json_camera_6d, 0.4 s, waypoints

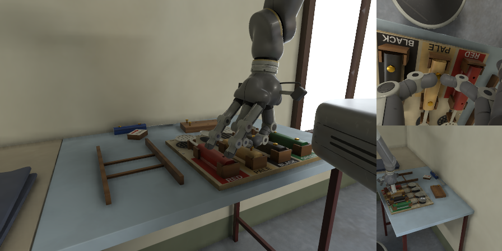R 157 50 527, -11 98 17, -80 1 -60, 4, tips 0 -16 158, 30 110 168, 0 12 161, -30 111 167. Camera 248, -2 -97 -26
{"arm": {"position": [0.157, 0.050, 0.527], "rotation": [0.586, 0.205, -0.784, -0.802, 0.009, -0.597], "gripper": 0.004, "thumb": [0.000, -0.016, 0.158], "index": [0.030, 0.110, 0.168], "middle": [0.000, 0.012, 0.161], "ring": [-0.030, 0.111, 0.167]}}

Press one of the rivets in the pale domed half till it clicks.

{"arm": {"position": [0.156, 0.043, 0.523], "rotation": [0.587, 0.205, -0.783, -0.802, 0.011, -0.597], "gripper": 0.016, "thumb": [0.000, -0.021, 0.158], "index": [0.030, 0.117, 0.163], "middle": [0.000, 0.019, 0.161], "ring": [-0.030, 0.118, 0.162]}}
